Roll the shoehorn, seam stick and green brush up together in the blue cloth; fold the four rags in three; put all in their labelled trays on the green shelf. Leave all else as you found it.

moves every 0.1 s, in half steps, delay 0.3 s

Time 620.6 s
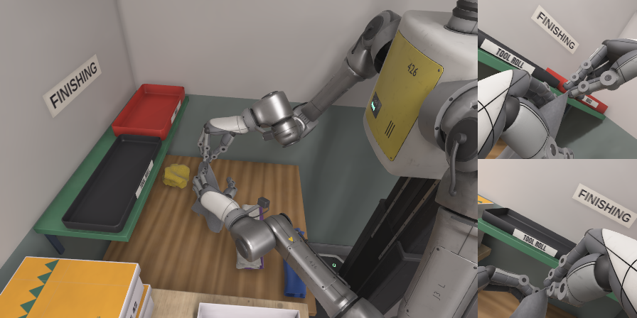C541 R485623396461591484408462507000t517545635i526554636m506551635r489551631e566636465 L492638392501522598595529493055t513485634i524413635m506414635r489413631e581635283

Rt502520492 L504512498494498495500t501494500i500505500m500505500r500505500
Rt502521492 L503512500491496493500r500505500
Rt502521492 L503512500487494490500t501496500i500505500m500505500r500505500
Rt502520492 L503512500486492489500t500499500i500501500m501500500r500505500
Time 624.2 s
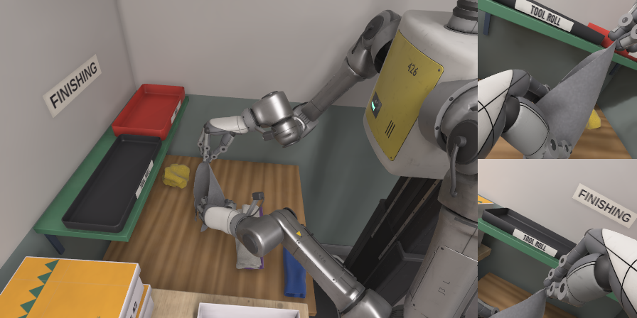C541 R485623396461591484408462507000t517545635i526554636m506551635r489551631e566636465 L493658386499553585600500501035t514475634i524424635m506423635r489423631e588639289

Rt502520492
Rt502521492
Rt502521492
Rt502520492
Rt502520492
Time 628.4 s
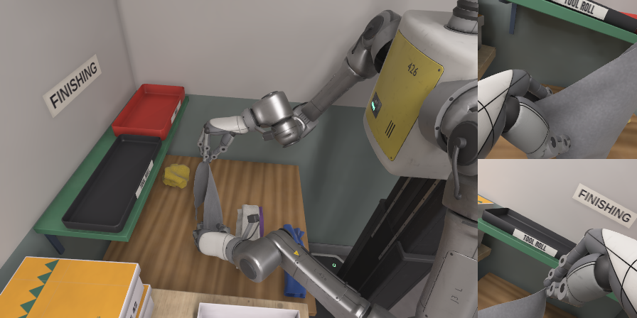C541 R485623396461591484408462507000t517545635i526554636m506551635r489551631e566636465 L489669370495561579600500506020t516468634i525432635m506432635r489431631e591636283

Rt502521492
Rt502520492
Rt502520492
Rt502521492
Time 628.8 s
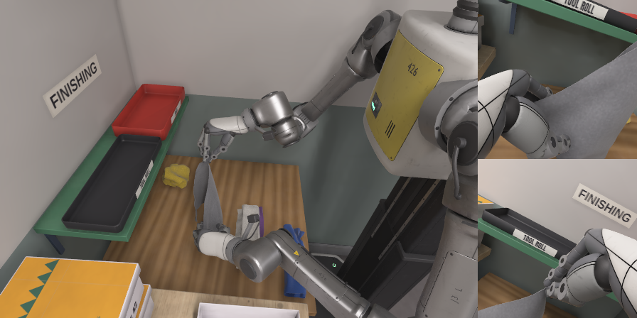C541 R485623396461591484408462507000t517545635i526554636m506551635r489551631e566636465 L489669370495561579600500506020t516468634i525432635m506432635r489431631e591636283

Rt502521492
Rt502520492
Rt502520492
Rt502521492
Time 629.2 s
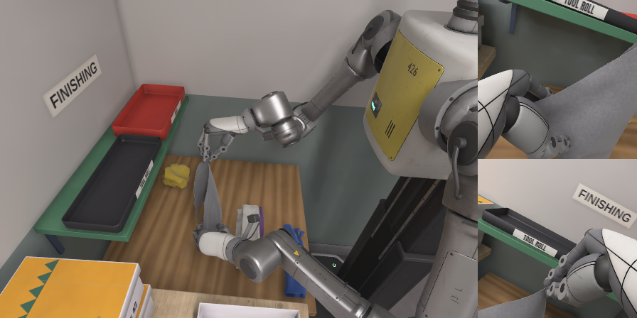C541 R485623396461591484408462507000t517545635i526554636m506551635r489551631e566636465 L489669370495561579600500506020t516468634i525432635m506432635r489431631e591636283

Rt502521492
Rt502520492
Rt502520492
Rt502521492
Rt502521492
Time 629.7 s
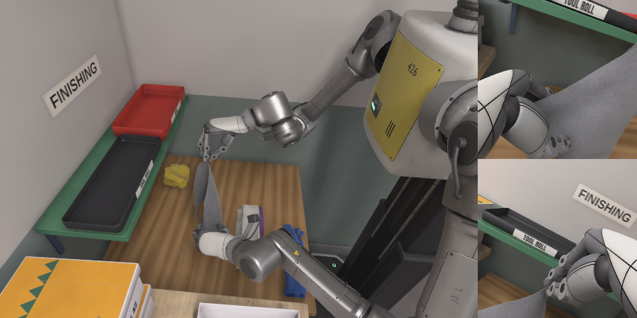C541 R485623396461591484408462507000t517545635i526554636m506551635r489551631e566636465 L489669370495561579600500506020t516468634i525432635m506432635r489431631e591636283

Rt502520492
Rt502520492
Rt502521492
Rt502521492
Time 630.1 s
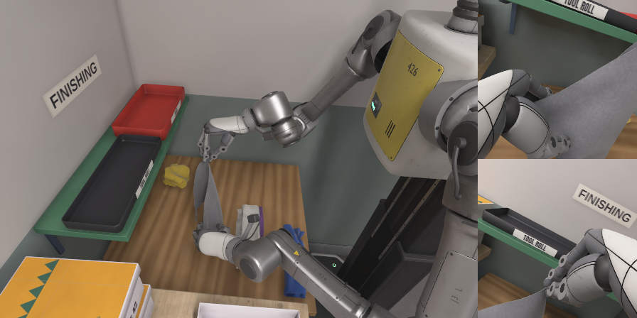C541 R485623396461591484408462507000t517545635i526554636m506551635r489551631e566636465 L489669370495561579600500506020t516468634i525432635m506432635r489431631e591636283

Rt502520492 Li500501500m500501500r500502500
Rt502520492 Lt500497500i500504500m500504500r500505500
Rt502521492 Lr500505500
Rt502521492 Lt500497501i500504500m500504500r500505500
Rt502520492 Lt500498501i500504500m500504500r500505500
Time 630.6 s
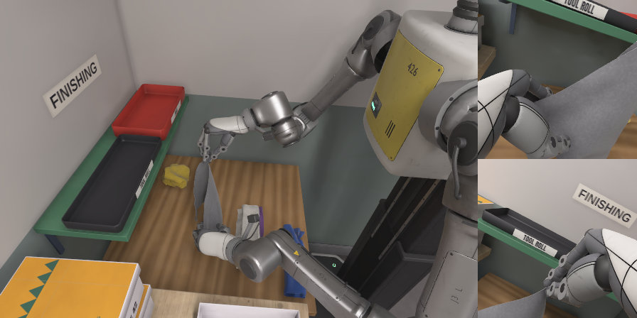C541 R485623396461591484408462507000t517545635i526554636m506551635r489551631e566636465 L489669370495561579600500506020t516468634i525432635m506432635r489431631e591636283

Rt502520492 Lt500497500i500504500m500504500r500505500
Rt502521492 Lt501495500i500505500m500504500r500505500
Rt502521492 Lt501495500i500505500m500504500r500506500
Rt502520492 Lt501496500i500505500m500504500r500506500
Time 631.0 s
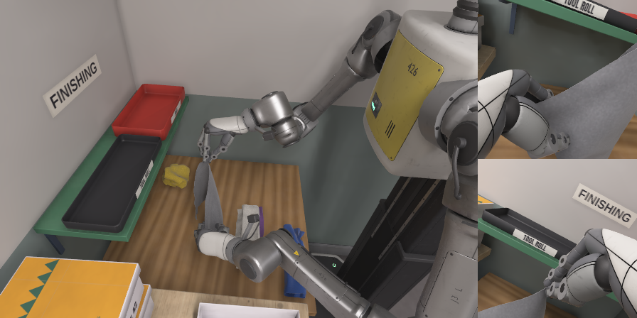C541 R485623396461591484408462507000t517545635i526554636m506551635r489551631e566636465 L489669370495561579600500506011t516465634i525437635m506437635r489438632e591636283

Rt502520492 Lt501495500i500505500m500504500r500506500
Rt502521492 Lt501495500i500505499m500505500
Rt502521492 Lt501495500i500506499m500505500
Rt502520492 Lt501493500m500505500
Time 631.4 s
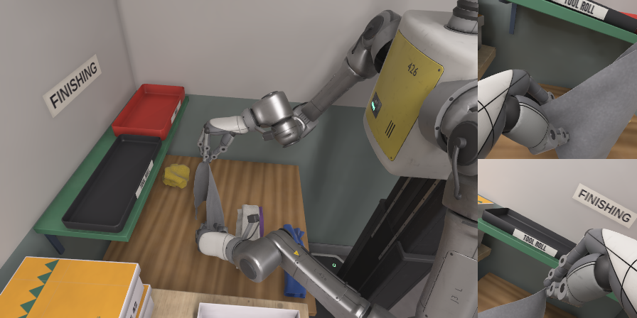C541 R485623396461591484408462507000t517545635i526554636m506551635r489551631e566636465 L489669370495561579600500506002t517460634i525442636m506442635r489444632e591636283

Rt502520492 Lt501492497i498505498m500503498
Rt502521492 Lt502483495i497509497m500506497
Rt502521492 Lt503477491i496513495m499508496
Rt502520492 Lt503477492
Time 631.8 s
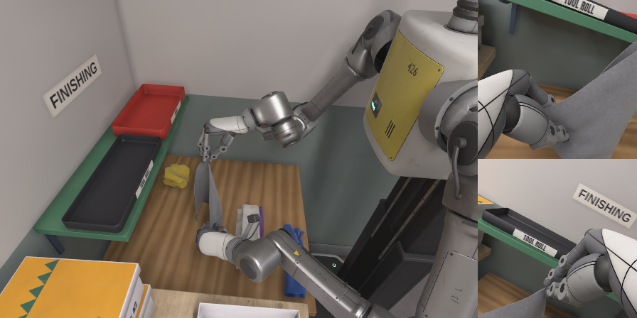C541 R485623396461591484408462507000t517545635i526554636m506551635r489551631e566636465 L489669370495561579600500506000t517459636i526445636m507445636r489449632e591636283

Rt502520492 Lt503477491
Rt502521492 Lt503477491
Rt502521492 Lt503477492i497513495
Rt502520492 Lt503477492
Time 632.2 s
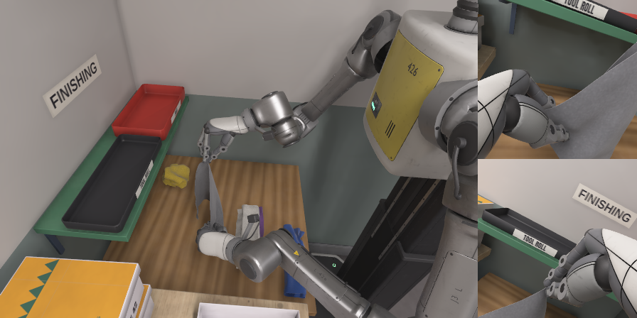C541 R485623396461591484408462507000t517545635i526554636m506551635r489551631e566636465 L489669370495561579600500506000t517458636i525445636m506446636r489449632e591636283

Rt502520492 Lt503477492
Rt502521492 Lt503477491
Rt502521492 Lt503477491
Rt502521492 Lt503477491
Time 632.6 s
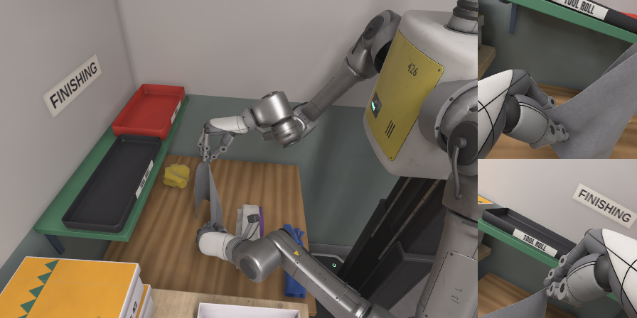C541 R485623396461591484408462507000t517545635i526554636m506551635r489551631e566636465 L489669370495561579600500506000t517458636i527446636m506447636r489449632e591636283

Rt502520492 Lt503477491
Rt502521492 Lt503477492
Rt502521492 Lt503477492
Rt502521492 Lt503477491
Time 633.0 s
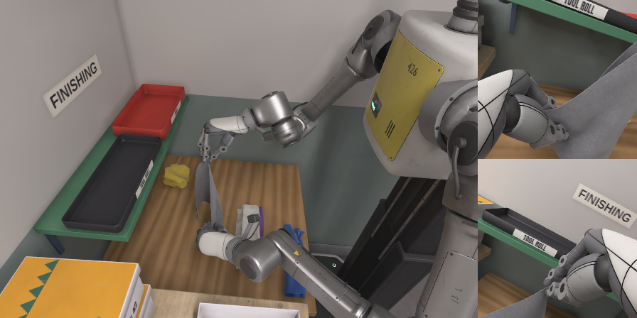C541 R485623396461591484408462507000t517545635i526554636m506551635r489551631e566636465 L489669370495561579600500506000t517458636i527447636m506447636r489449632e591636283

Rt502521492 Lt503477491
Rt502520492 Lt503477491
Rt502520492 Lt503477491
Rt502521492 Lt503477491
Rt502521492 Lt503477491
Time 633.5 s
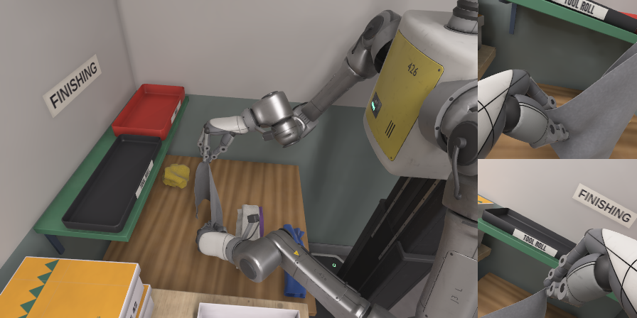C541 R485623396461591484408462507000t517545635i526554636m506551635r489551631e566636465 L489669370495561579600500506000t517458636i527447636m506447636r489449632e591636283

Rt502520492 Lt503477491
Rt502520492 Lt503477491
Rt502521492 Lt503477491
Rt502521492 Lt503477491
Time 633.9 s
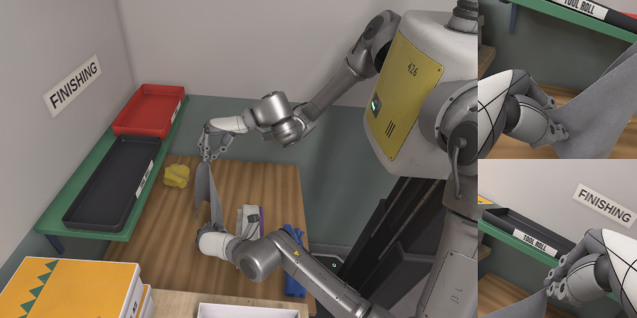C541 R485623396461591484408462507000t517545635i526554636m506551635r489551631e566636465 L489669370495561579600500506000t517458636i527447636m506447636r489449632e591636283

Rt502520492 Lt503477491
Rt502520492 Lt503477491
Rt502521492 Lt503477491
Rt502521492 Lt503477491
Rt502520492 Lt503477491
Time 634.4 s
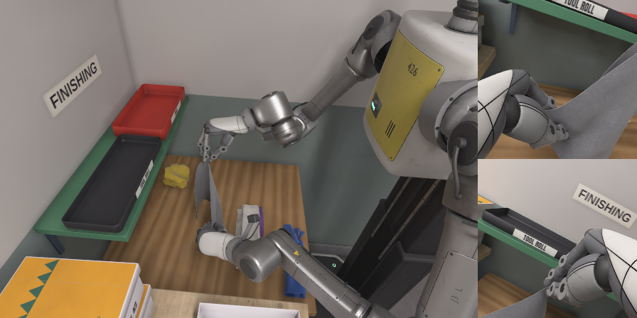C541 R485623396461591484408462507000t517545635i526554636m506551635r489551631e566636465 L489669370495561579600500506000t517458636i527447636m506447636r489449632e591636283

Rt502520492 Lt503477491
Rt502521492 Lt503477491
Rt502521492 Lt503477491
Rt502520492 Lt503477491
Rt502520492 Lt503477491
Rt502521492 Lt503477491
Rt502521492 Lt503477491
Rt502520492 Lt503477491
Rt502520492 Lt503477491
Rt502521492 Lt503477491
Rt502521492 Lt503477492
Rt502520492 Lt503477492
Rt502520492 Lt503477491
Rt502521492 Lt503477491
Rt502521492 Lt503477491
Rt502520492e521516471 Lt503477491
Rt502520492e541530441 Lt503477491
Rt502521492e550532427 Lt503477491
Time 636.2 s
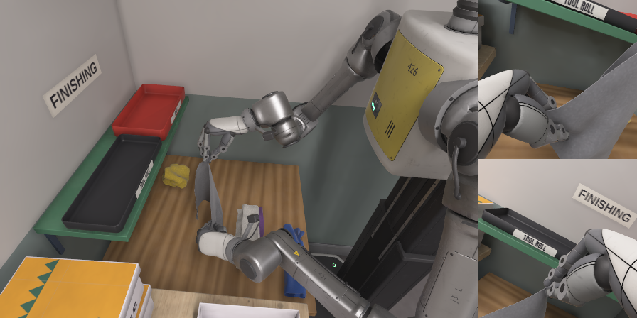C541 R485623396461591484408462507000t517545635i526554636m506551635r489551631e566636465 L489669370495561579600500506000t517457636i527447636m506447636r489449632e591636283

Rt502521492e544522435 Lt503477491
Rt502521492 Lt503477491
Rt502520492 Lt503477491
Rt502521492 Lt503477491
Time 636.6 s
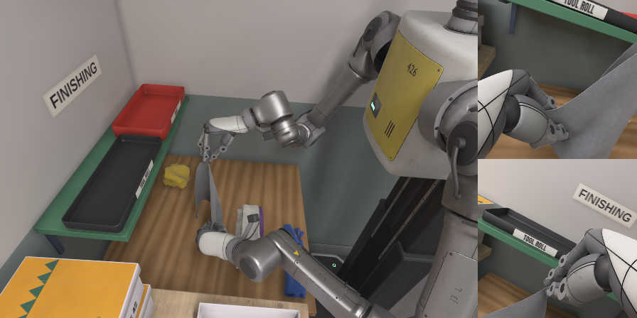C541 R485623397462591484408462507000t517545635i526554636m506551635r489551631e573641455 L489669370495561579600500506000t517458636i527447636m506447636r489449632e591637283

Rt502521492 Lt503477491
Rt502521492 Lt503477491
Rt502520492 Lt503477491
Rt502520492 Lt503477491
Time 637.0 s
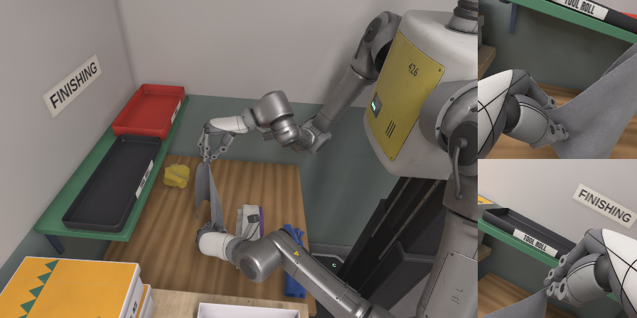C541 R485623396461591484408462507000t517545635i526554636m506551635r489551631e576642451 L489669370495561579600500506000t517458636i527447636m506447636r489449632e591636283

Rt502521492 Lt503477491
Rt502521492 Lt503477491
Rt502520492 Lt503477491
Rt502520492 Lt503477491
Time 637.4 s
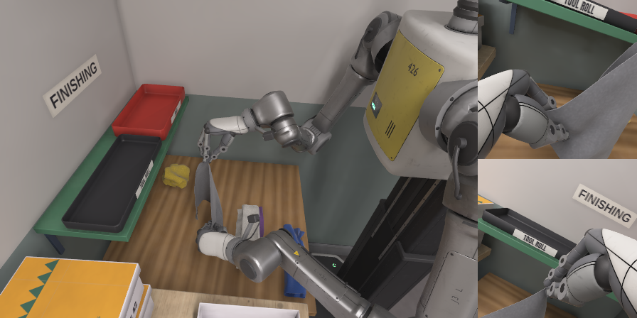C541 R485623396461591484408462507000t517545635i526554636m506551635r489551631e576642451 L489669370495561579600500506000t517458636i527447636m506447636r489449632e591636283

Rt502521492 Lt503477491
Rt502521492 Lt503477491
R503502505t502520492 L502496501497500500500t503477491
R503506515498502499500t502520492e502500514 L502492501490498503500t503477491
R504510524498504496500t502521492e499498527 L500488503485498503500t503477491
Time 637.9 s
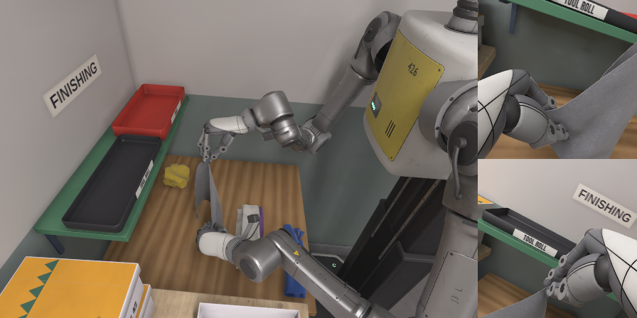C541 R485623396461591484408462507000t517545635i526554636m506551635r489551631e576642451 L489669370495561579600500506000t517458636i527447636m506447636r489449632e591636283

R506512528498504496500t502521492e497498533 L500486503483498502500t503477492
R507512526498504496500t502520492e498496534 L499486502485498503500t503477492
R506512525498504496500t502520492e500496533 L499486502485498503500t503477491
R504512524498504496500t502520492e501496528 L500486500485498503500t503477491
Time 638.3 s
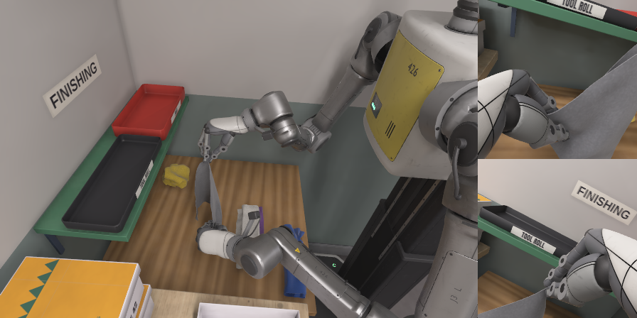C541 R485624399462591484407463508000t517545635i526554636m506551635r489551631e576642454 L489668370494566575600501507000t517458636i527447636m506447636r489449632e591637284

R506514525498504496500t502520492e507500521 L500486500485496503500t503477491
R506514525498504496500t502520492e512502514 L500486500485496503500t503477491
R506514525498504496500t502520492e513502513 L499484502483498505500t503477491
R506514525498504496500t502520492e513502513 L499484502483498505500t503477491
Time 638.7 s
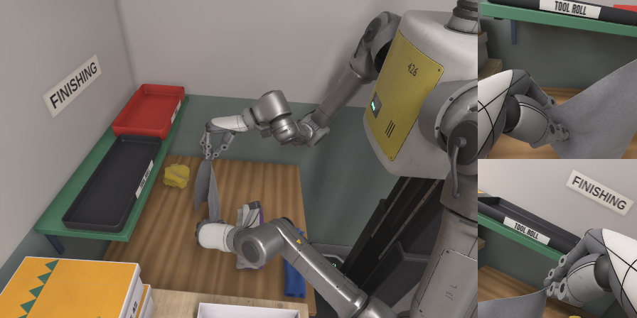C541 R486627404464592484407466511000t517545635i526554636m506551635r489551631e577641460 L488666370491574567600504508000t517457636i527447636m506447636r489449632e590638286

R506514525498504496500t502520492e514502511 L499484502485498503500t503477491
R505516522498504496500t502520492e514502511 L500484503485498503500t503477491
R507516521498504496500t502520492 L499482504485498503500t503478491
R505516522498506496500t502520492 L499482504485498503500t503478491
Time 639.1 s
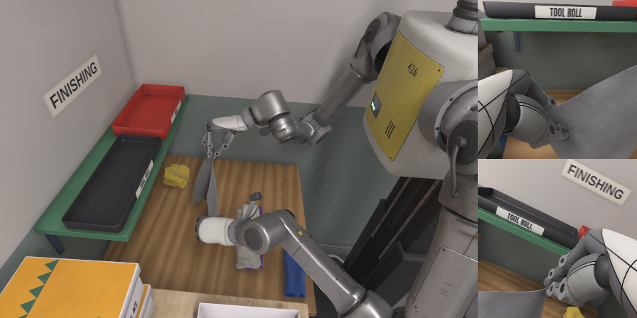C541 R487630408467593483406469514000t518545635i526554636m506551635r489551631e580642463 L488664369488580559599508510000t517457636i527447636m506447636r489449632e588639288

R505516522t502520492 L499482504485496503500t503477492
R505518519500504497500t502520492 L499482504485496503500t503477492
R506518518498504496500t502520492 L499482504485498503500t503477492e473498509
R505518519498504496500t502520492 L498482506485498503500t503477491
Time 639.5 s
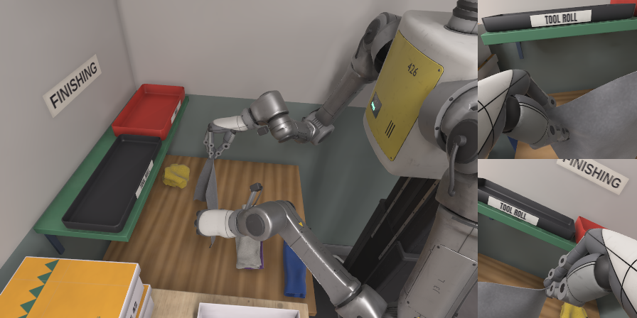C541 R487634413469594483406472518000t518545635i526554636m506551635r489551631e583642465 L487660369485586549599512511000t517458635i527447635m506447636r489449632e585640291

R507518521498504496500t502520492 L498482506485498503500t503478491
R505520522498506496500t502520492 L499480507483498502500t503478491
R505520522498506496500t502520492 L499480507483498502500t503478492
R506518518498504496500t502520492 L498482509485498503500t503477492
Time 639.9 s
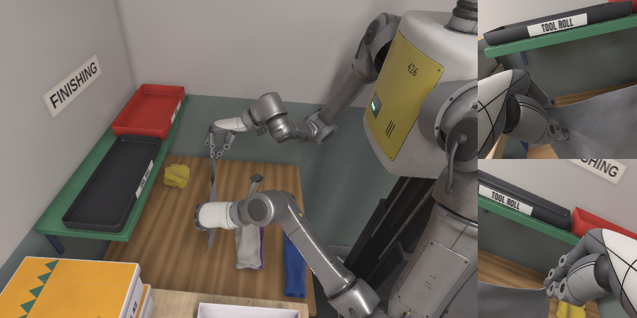C541 R488638417471594482405475521000t518545635i526554636m506551635r489551631e586643467 L486657369482590539598515512000t517457636i527447636m506447636r489449632e581640293

R506514515498504496500t502520492 L501486508485498503500t503477492
R504508508t502520492 L501490506488498503500t503477492
R502502504t502520492 L502494501493498502500t503478491
Rt502520492 Lt503478491
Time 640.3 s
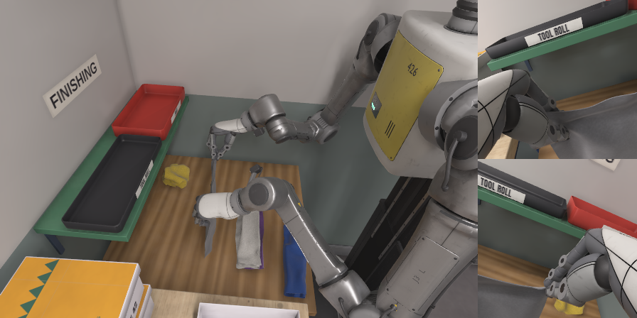C541 R489643421474595482405478524000t518545635i526554636m506551635r489551631e590643468 L485653370479594528598518511000t517458636i527447636m506447636r489449632e576640297

Rt502520492 Lt503478491
Rt502520492 Lt503477492
Rt502520492 Lt503477492
Rt502520492 Lt503477492
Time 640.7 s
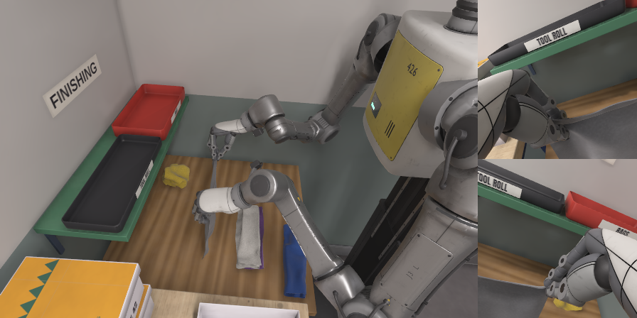C541 R489644423474595482406479526000t518545635i526554636m506551635r489551631e591644469 L485652371477595522597521511000t517457635i527447636m506447636r489449632e575640299

Rt502520492 Lt503478492
Rt502520492 Lt503478491
Rt502520492 Lt503478491
Rt502520492 Lt503478491
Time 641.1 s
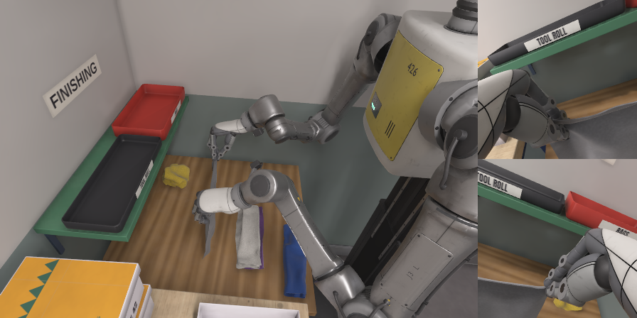C541 R489644423474595482406479526000t518545635i526554636m506551635r489551631e591644469 L485652371477595522597520511000t517457636i527446636m506447636r489449632e575640299

R503498500t502520492 Lt503477492
Rt502520492 Lt503477492
Rt502520492 Lt503477492
Rt502520492 Lt503478492
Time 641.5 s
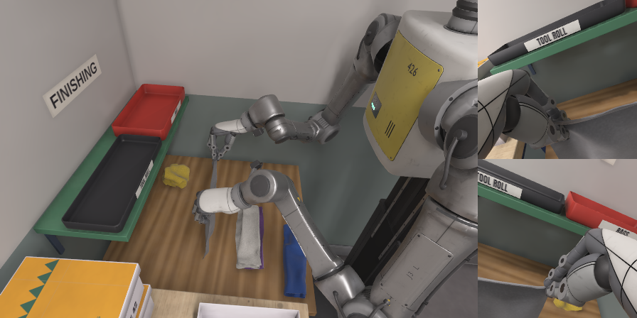C541 R489644423474595482406479526000t518545635i526554636m506551635r489551631e591644469 L485652371477595522597520511000t517458635i527447635m506447636r489449632e575640299

Rt502520492 Lt503478491
Rt502520492 Lt503478491
Rt502520492 Lt503478491
Rt502520492 Lt503477492
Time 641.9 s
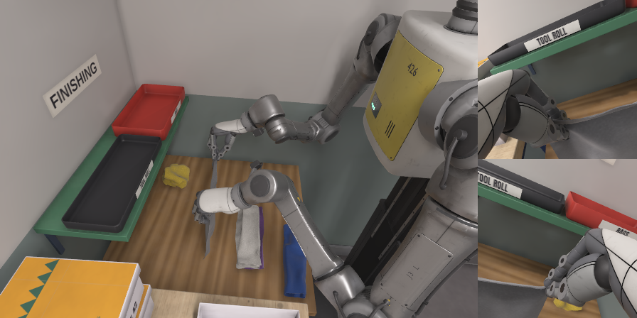C541 R489644423474595482406479526000t518545635i526554636m506551635r489551631e591644469 L485652371477595522597520511000t517457636i527446636m506447636r489449632e575640299

Rt502520492 Lt503477492
Rt502520492 Lt503477492
Rt502520492 Lt503478492
R503500500t502520492 L504502501t503478491
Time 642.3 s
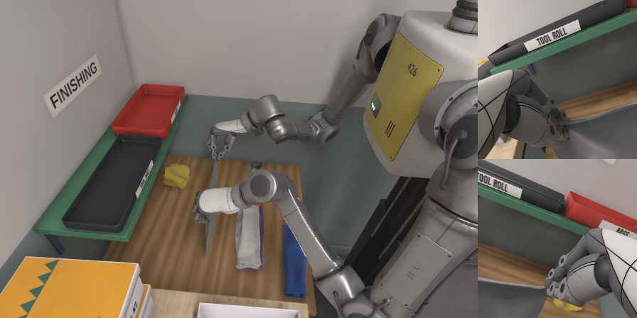C541 R489644423474595482406479526000t518545635i526554636m506551635r489551631e591644469 L485652371477595522597520511000t517458635i527447635m506447636r489449632e575640299

R504502498501502498500t502520492 L506514502498498499500t503478491
R508504496500504497500t502520492 L509526502498496499500t503478491
R514506496500506497500t502520492 L514528501500496497500t503478492
R519508495t502520492 L518524499500496497500t503477492
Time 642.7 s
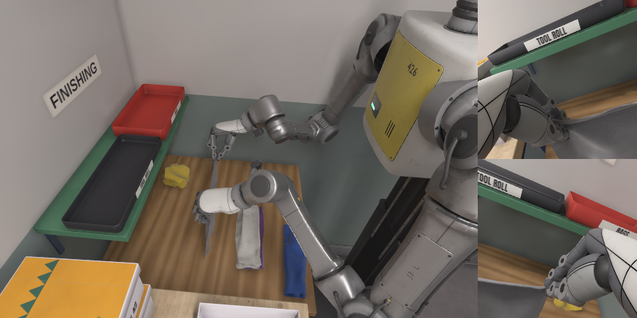C541 R489644423474595482406480526000t518545635i526554636m506551635r489551631e591644469 L485653371478595522597520511000t517457635i527447636m506447636r489449632e575640299

R524508496500504497500t502520492e512502497 L523520500500496497500t503477492e516504500
R528508497500504497500t502520492e516502500 L527518498498496499500t503477492
R535508497t502520492 L535514497498498499500t503478491
R541510497501500498500t502520492 L542512498500500497500t503478491
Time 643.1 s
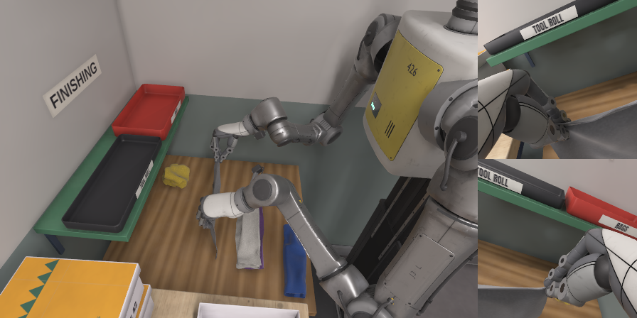C541 R492646422476595483406481529000t518545635i526554636m506551635r489551631e592644467 L488659371479596521597518514000t517457636i527447636m506447636r489449632e578642300

R548510497500500497500t502520492 L549510496t503478491
R552508495500500497500t502520492 L549508496t503478492
R547506496t502520492 L545506498t503477492
R541506497t502520492 L537506499501500498500t503477492e525500491
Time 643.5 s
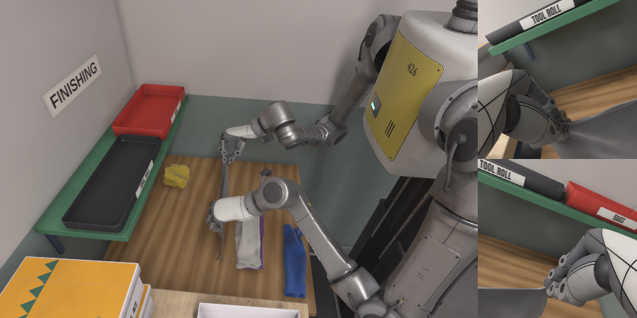C541 R499648421477596483406483530000t518545635i526554636m506551634r489551631e598645467 L495662370480596520597517515000t517458635i527447635m506447636r489449632e584643299

R537506499t502520492 L531504499t503477492e519498489
R535506497t502520492 L530506498t503478491
R535506497t502520492 L532506498t503478491
R538506497t502520492e529498508 L534504496t503478491
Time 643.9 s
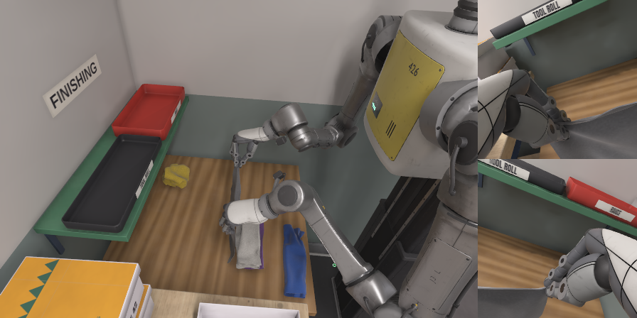C541 R508649420477596483406483530000t518545635i526554636m506551634r489551631e607646466 L503663370480596520597517515000t517457636i527446636m506447636r489449632e592643298

R540506498t502520492 L535504497t503478492
R541506497t502520492 L537506499t503477492
R544508496t502520492 L538508497t503477492
R544508496t502520492 L538508497t503478492
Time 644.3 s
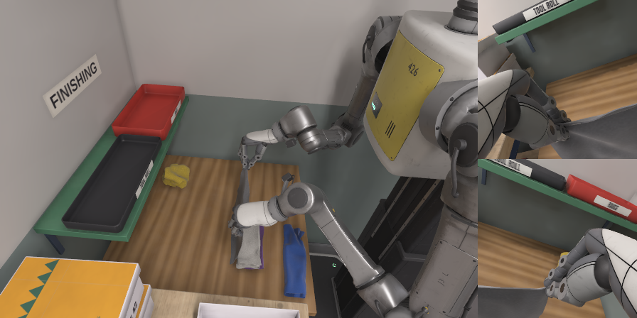C541 R516651420477596483406483530000t518545635i526554636m506551634r489551631e614646467 L510665369481596521597516515000t517458635i527447635m506447636r489449632e598643296

R541508497t502520492 L537508496t503478491e527494491
R538508497t502520492 L535508497t503478491e526494490
R538508497t502520492 L532508498t503478492e525494491
R535508497t502520492 L531506499t503477492
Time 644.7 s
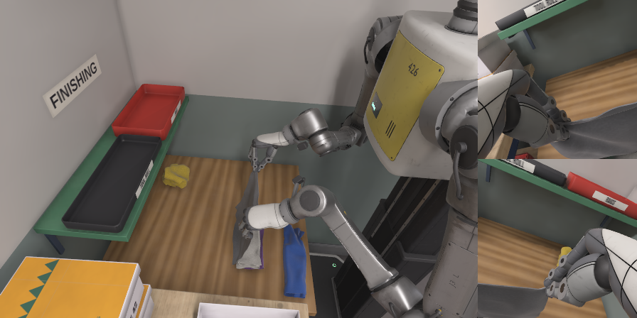C541 R525653419478596483406483530000t518545635i526554636m506551634r489551631e623645468 L518666369481596520597516515000t517457636i527446636m506447636r489449632e605642295

R530506498t502520492 L527504498t503477492
R521504499t502520492 L518504499t503478492
R511502499t502520492 L510502500t503478491
Rt502520492 L503500500t503478491
